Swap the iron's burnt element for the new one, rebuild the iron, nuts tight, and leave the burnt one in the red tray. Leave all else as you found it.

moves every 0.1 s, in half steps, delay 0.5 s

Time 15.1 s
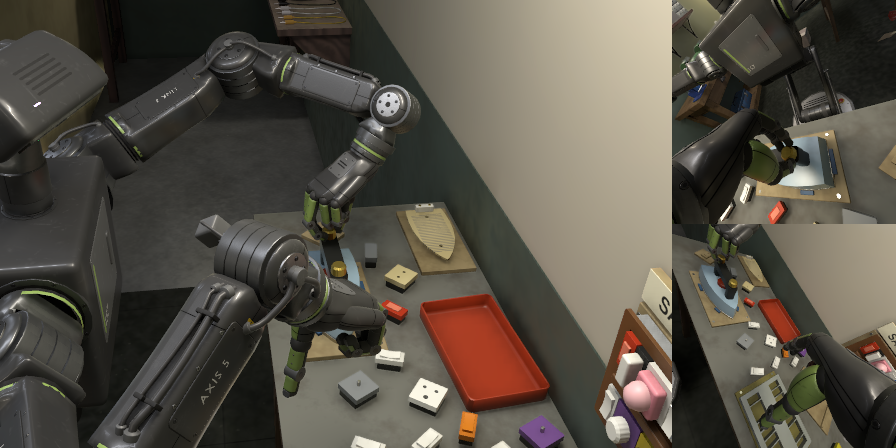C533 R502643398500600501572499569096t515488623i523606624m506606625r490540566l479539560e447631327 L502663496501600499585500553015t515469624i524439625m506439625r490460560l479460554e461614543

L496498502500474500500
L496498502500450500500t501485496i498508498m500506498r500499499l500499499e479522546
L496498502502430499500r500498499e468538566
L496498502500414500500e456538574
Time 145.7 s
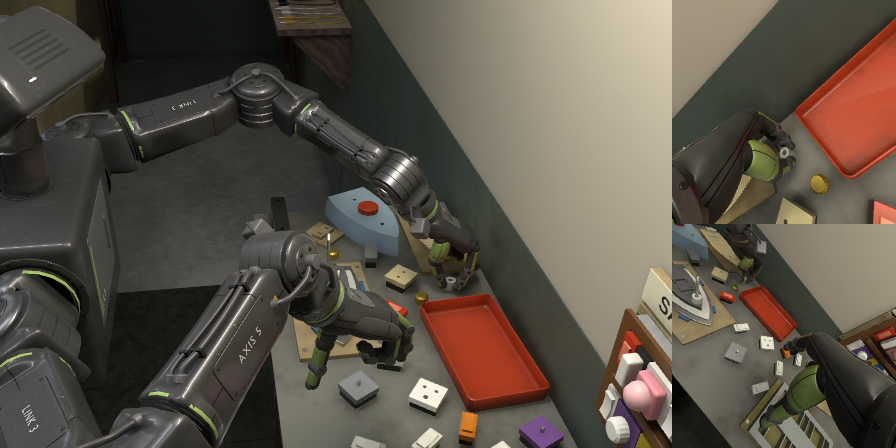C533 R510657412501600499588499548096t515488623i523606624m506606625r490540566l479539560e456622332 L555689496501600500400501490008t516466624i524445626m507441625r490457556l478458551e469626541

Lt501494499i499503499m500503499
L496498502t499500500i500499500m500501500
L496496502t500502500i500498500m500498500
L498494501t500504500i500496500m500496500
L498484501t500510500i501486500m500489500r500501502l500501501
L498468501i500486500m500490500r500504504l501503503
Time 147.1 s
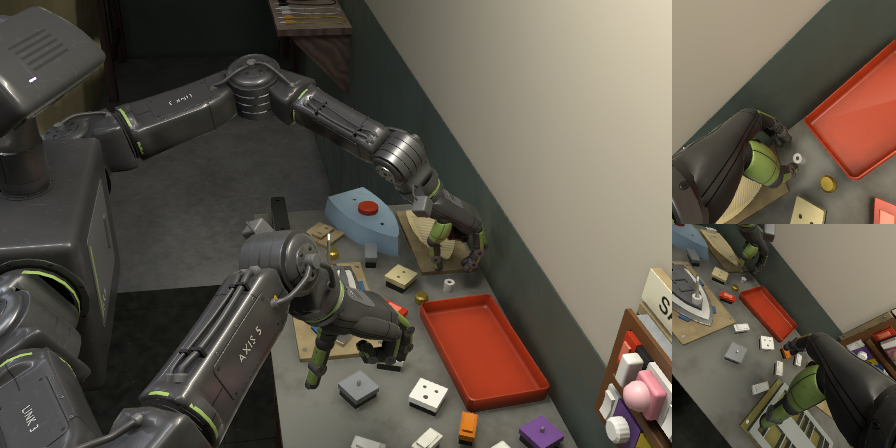C533 R510657412501600499587499548096t515488623i523606624m506606625r490540566l479539560e456622332 L554674496501600500400501490032t515477625i524430626m507430625r490459561l478461556e467619541

L408488455r500501501e478466510
L406496454500496500500e481470506
L406500454500496500500e485474500
L406498454501496502500e487474495
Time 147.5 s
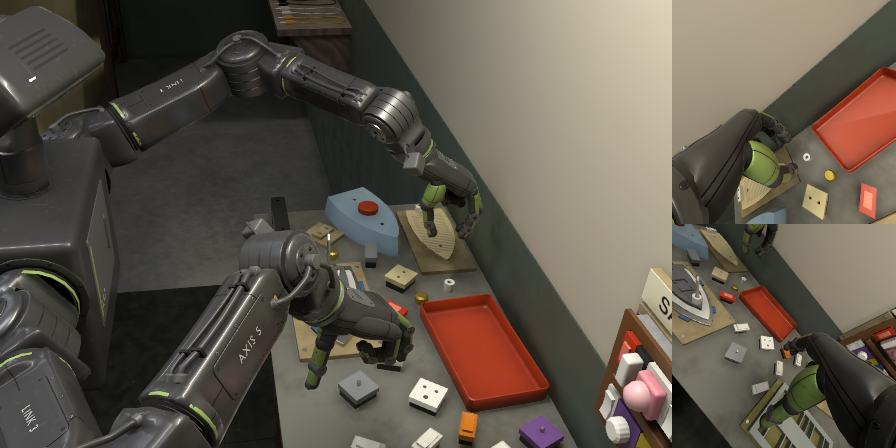C533 R510657412501600499587499548096t515488623i523606624m506606625r490540566l479539560e456622332 L548659493501600500401501489032t515477625i524430626m507430625r490459565l479461559e465612542

L409500457501496502500e491474489
L417502460e494478487
L437518471498498501500e501490487
L459538481
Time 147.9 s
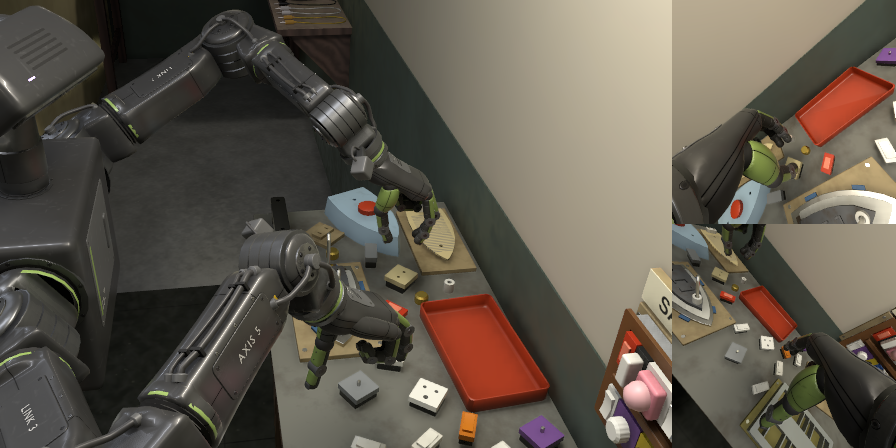C533 R510657412501600499587499548096t515488623i523606624m506606625r490540566l479539560e456622332 L526657482502600500401502486032t515477625i524430626m507430625r490460566l479461559e458603545

L480556494
L493566499501500502500
L498554501
L498536501
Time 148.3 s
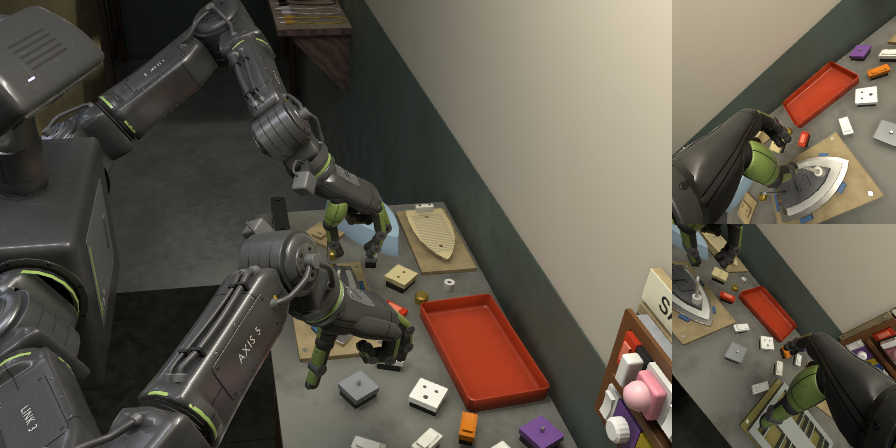C533 R510657412501600499587499548096t515488623i523606624m506606625r490540566l479539560e456622332 L508659473502600500401501484032t515477625i524430626m507430625r490460566l479461559e457599542

L498516501
hold
hold
hold
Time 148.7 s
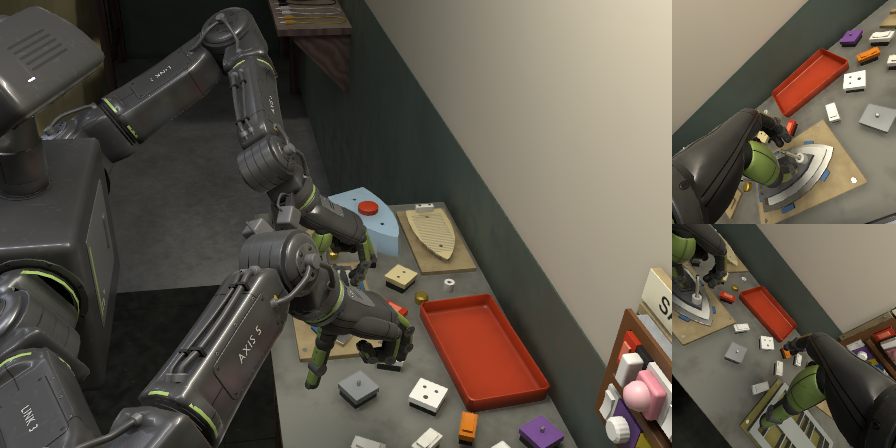C533 R510657412501600499587499548096t515488623i523606624m506606625r490540566l479539560e456622332 L506672472501600500401501483032t515477625i524430626m507430625r490460566l479461559e461604541

L496510502
L496524502e507506495
L496530502
L498526501
L498514501
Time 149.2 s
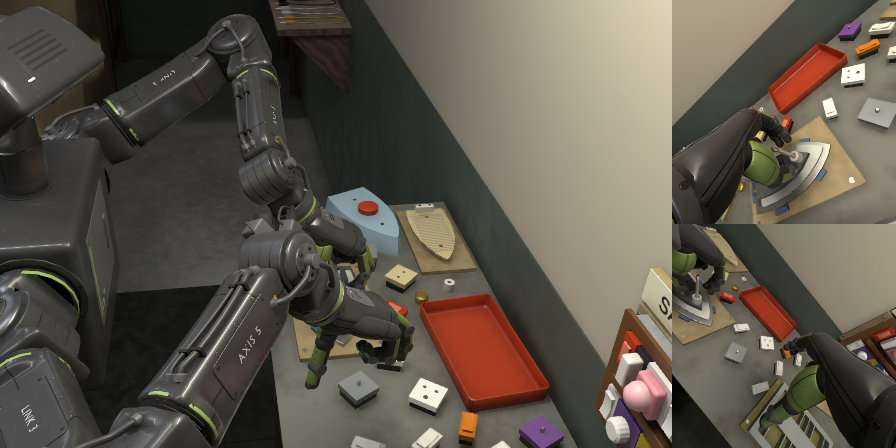C533 R510657412501600499587499548096t515488623i523606624m506606625r490540566l479539560e456622332 L506674472501600500401501484032t515477625i524430626m507430625r490460566l479461559e462606541

hold
hold
Lt500494500i500506500m500505500
hold
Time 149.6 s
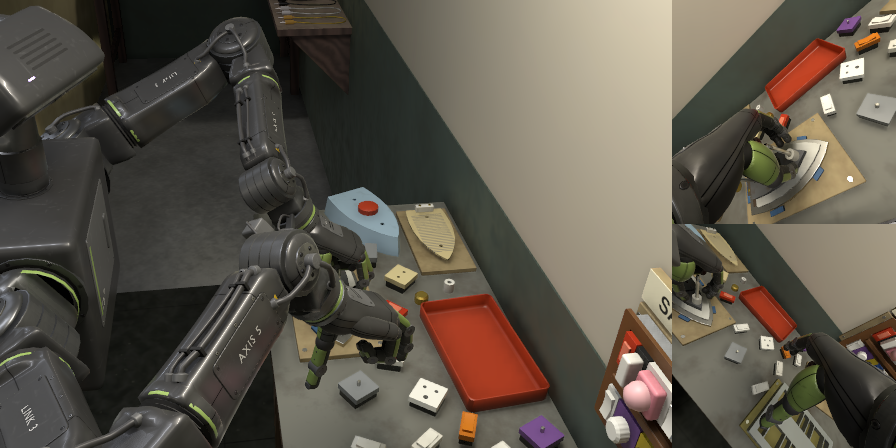C533 R510657412501600499587499548096t515488623i523606624m506606625r490540566l479539560e456622332 L506680472501600500401501484032t515477625i524430626m507430625r490460566l479461559e464608540

Lt500494500i500506500m500505500
Lt500495500i500506500m500505500
Lt500495500i500506500m500505500
Lt500495500i500507500m500505500
Lt500499500i500507500m500505500
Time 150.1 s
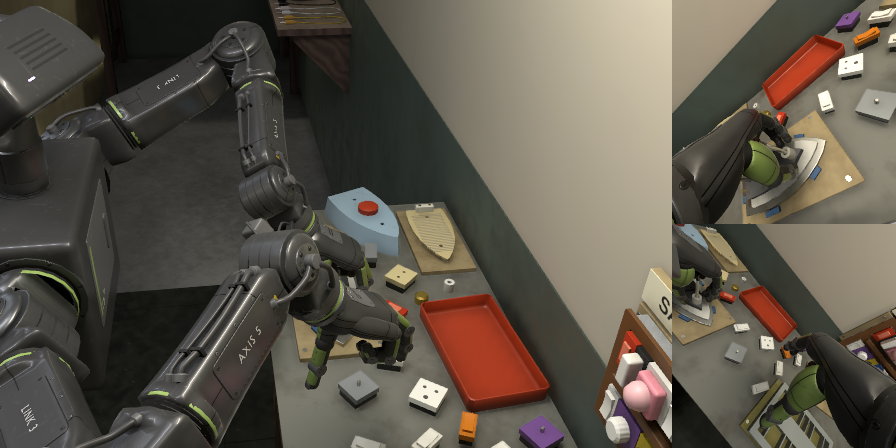C533 R510657412501600499587499548096t515488623i523606624m506606625r490540566l479539560e456622332 L506681472501600500401501484026t515474625i524433626m507432625r490460566l479461559e464608540

Li500502499m500505500
Lt501494498i499503498m500501499
Lt501488497i499504498m499501498r500500499l500500499
Lt501485496i499506498m499503498r500500497l500500497
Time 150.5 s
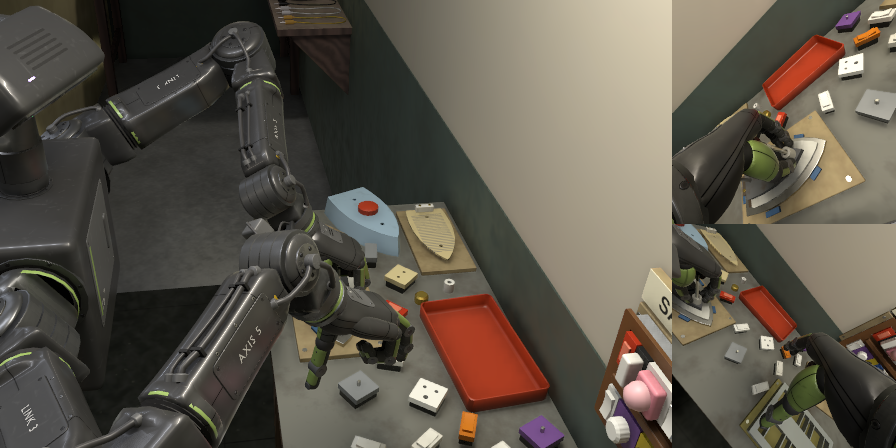C533 R510657412501600499587499548096t515488623i523606624m506606625r490540566l479539560e456622332 L506681472501600500401501484014t515468625i524440626m507439625r490460566l479461559e464608540

Lt501489497l501500497
Lr500500497
L499498503t503491497r500500497l501499497
Li498506498
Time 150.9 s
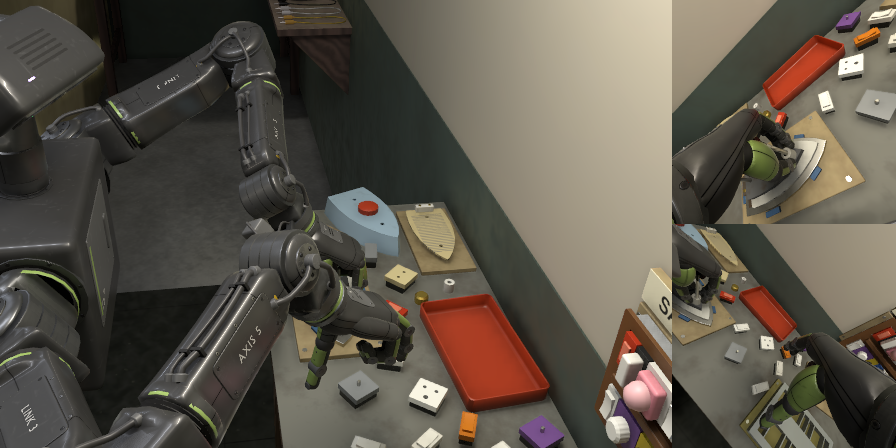C533 R510657412501600499587499548096t515488623i523606624m506606625r490540566l479539560e456622332 L506681472501600500401501484011t515468625i524442626m507441626r490460566l479461559e464608540

Lt503490497r500500497l500500498
Lr500500497l500500498
Ll500500498
Lt502489497i498507498r500499498l500499498
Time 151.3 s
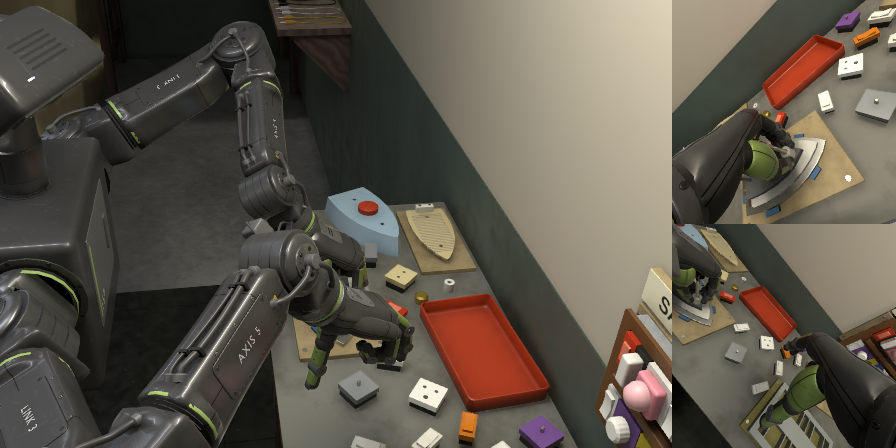C533 R510657412501600499587499548096t515488623i523606624m506606625r490540566l479539560e456622332 L506681472501600500401501484009t514466624i525443626m506441625r490460562l479461556e464608540

hold
Ll500499499
Lr499499499l500499499
Lt503488497
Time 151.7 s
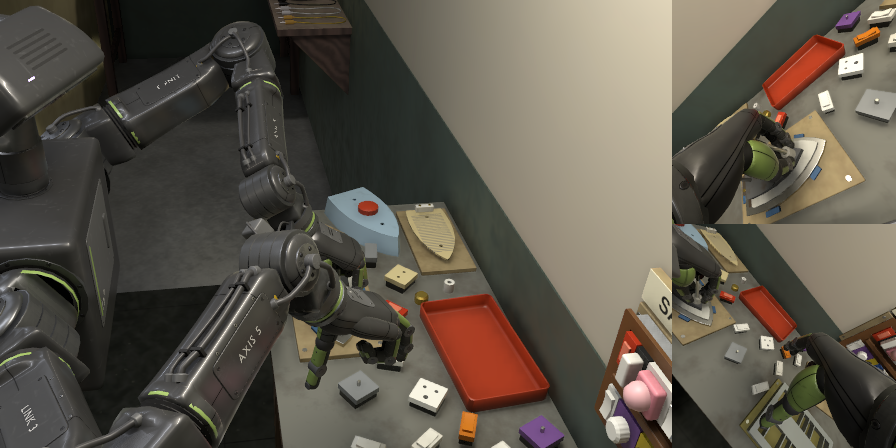C533 R510657412501600499587499548096t515488623i523606624m506606625r490540566l479539560e456622332 L506681472501600500401501484009t514466624i524443626m506442625r490460559l479460553e464608540

Lr499499499
L499490503i499508497m500504498r500498499l500499500
L498480501
L498466501t502487496i498508497
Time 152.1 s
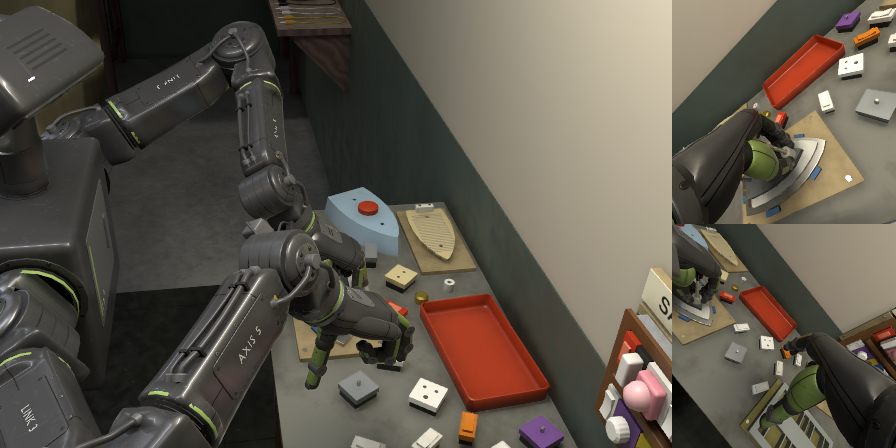C533 R510657412501600499587499548096t515488623i523606624m506606625r490540566l479539560e456622332 L506681472501600500401501484009t514466624i524443626m506442625r490459557l478459551e464608540

L498454501
L497448503
L497448503e482472504
L499448503
L499450503
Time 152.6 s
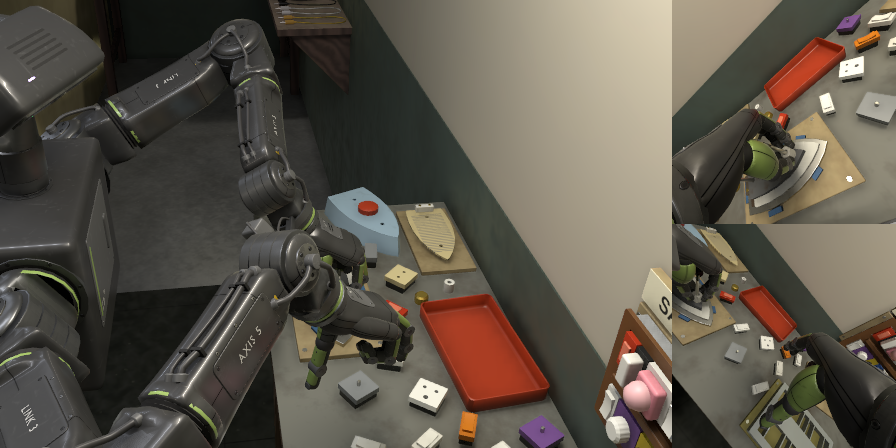C533 R510657412501600499587499548096t515488623i523606624m506606625r490540566l479539560e456622332 L506677472501600500401501484008t514466625i525443626m506442625r490457556l478458551e463606540

L499460503
L498472501
L498486501
hold
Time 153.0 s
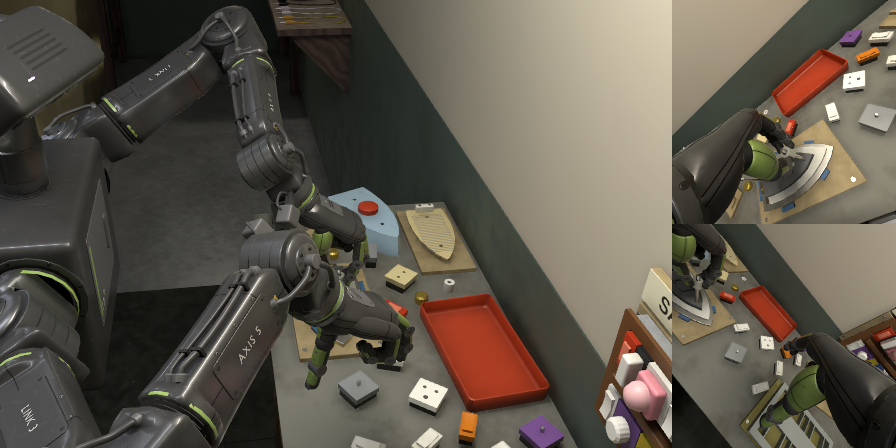C533 R510657412501600499587499548096t515488623i523606624m506606625r490540566l479539560e456622332 L506667472501600500401501484008t514466625i524443626m506442625r490457556l478458551e460602541

hold
Lt504488496
L497498503
L493496514
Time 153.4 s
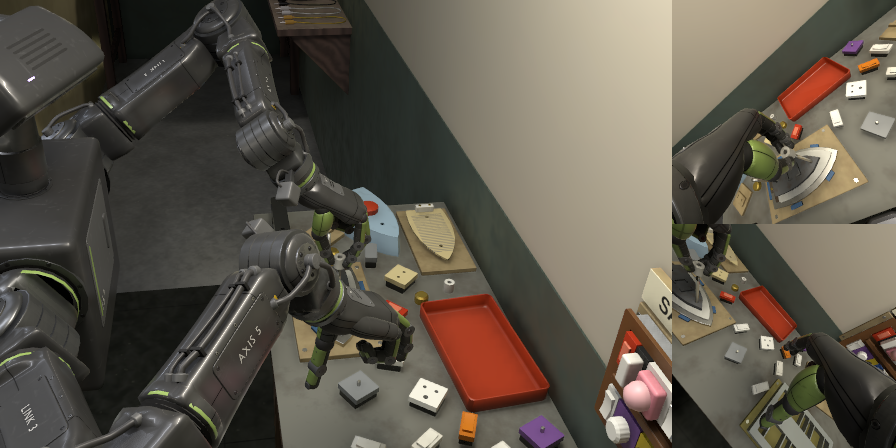C533 R510657412501600499587499548096t515488623i523606624m506606625r490540566l479539560e456622332 L506660472501600500401501484008t514466624i524443626m506442625r490457556l478458551e457599542

L489492529498498501500
L479490551
L470492572500496500500e455502561
L465494590e440506572
L462498598500496500500
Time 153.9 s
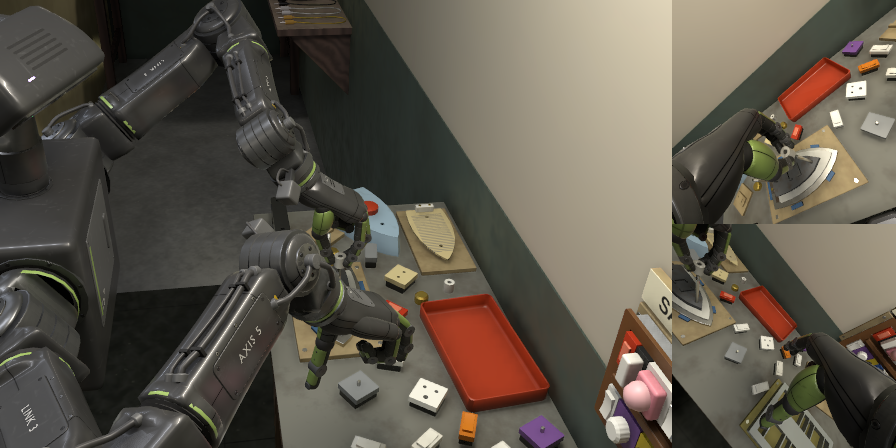C533 R510657412501600499587499548096t515488623i523606624m506606625r490540566l479539560e456622332 L506660472500600500401500484008t514466624i524443626m506442625r490457556l478458551e457599543

L459500601500494500500
L460504598
L466520587501496502500
L470540572501496502500e441544550
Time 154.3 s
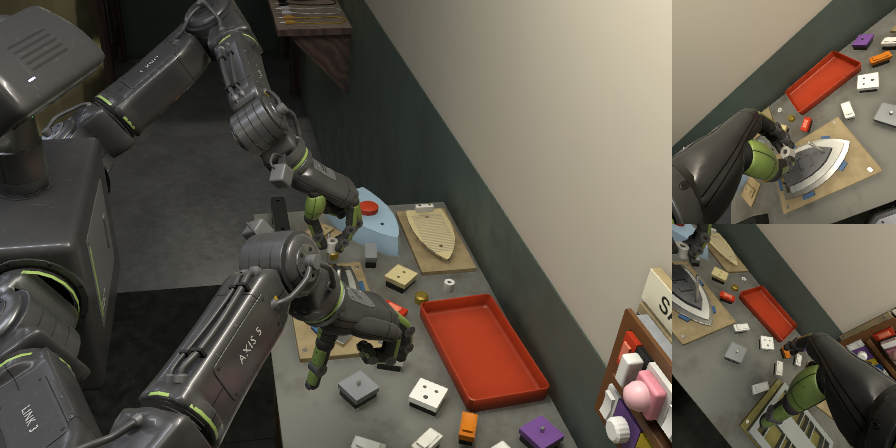C533 R510657412501600499587499548096t515488623i523606624m506606625r490540566l479539560e456622332 L502658482500600499402500482008t514466624i524443626m506442625r490457556l478458551e451599551

L482568547e466542532
L490588526e491542519
L495592509500498500500
L498584501
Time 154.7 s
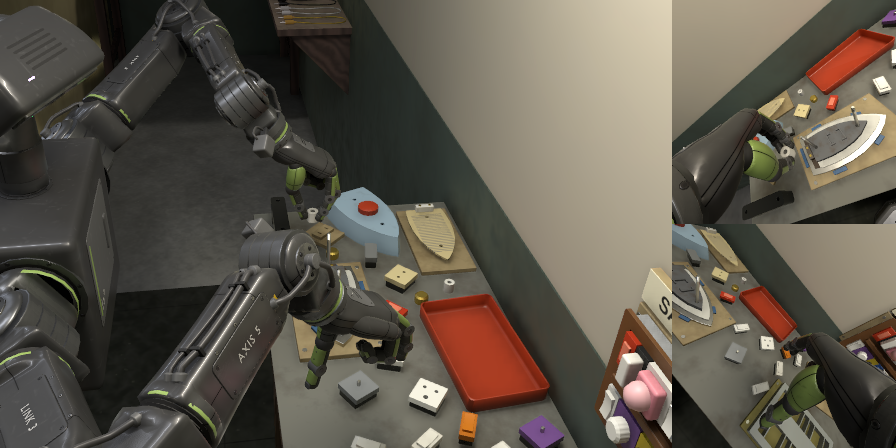C533 R510657412501600499587499548096t515488623i523606624m506606625r490540566l479539560e456622332 L494659504501600499402501479008t514466624i524443626m506442625r490457556l478458551e434606569

L499566498
L500544500
L498528501
L498520501
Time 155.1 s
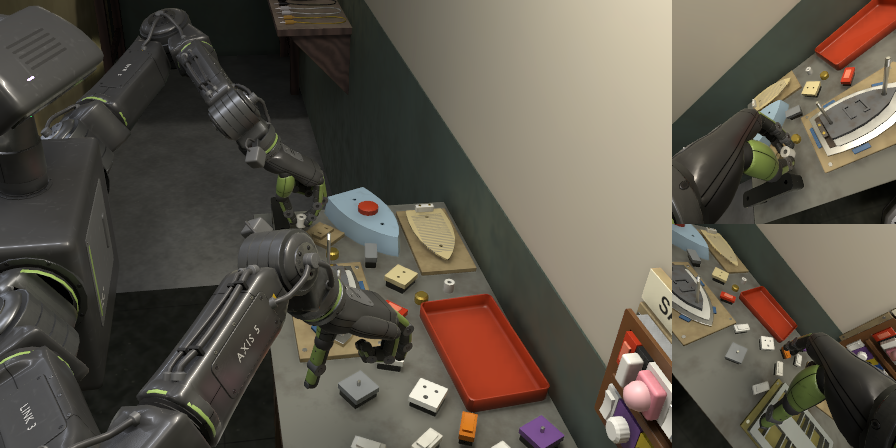C533 R510657412501600499587499548096t515488623i523606624m506606625r490540566l479539560e456622332 L490676516500600500403500477008t514466624i524443626m506442625r490457556l478458551e427618578

hold
hold
hold
Rt500505501i500492501m500494500 Lt503491498i498507498m500502500
